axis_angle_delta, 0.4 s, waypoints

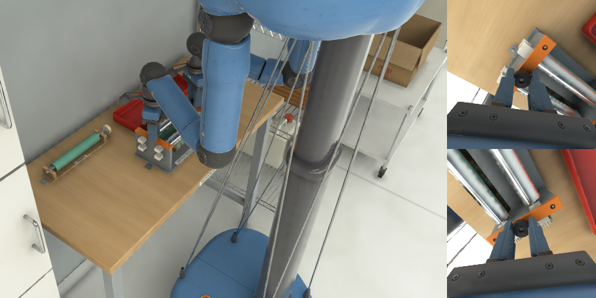R 363 -112 948, 0 0 -100, 92 -39 0, 25. L 363 109 948, 0 0 -100, 43 -90 0, 26. Base. Camera -388 1014 1992, 35 -64 -68, -83 -55 9

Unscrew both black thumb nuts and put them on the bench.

right position: -0.1 0.0 -0.1; rotation: 0.00 0.00 1.00 55.4; gripper: 1.6
left position: -0.1 0.0 0.0; rotation: 0.00 0.00 1.00 55.6; gripper: 1.6
base: 0.0 0.1 0.0
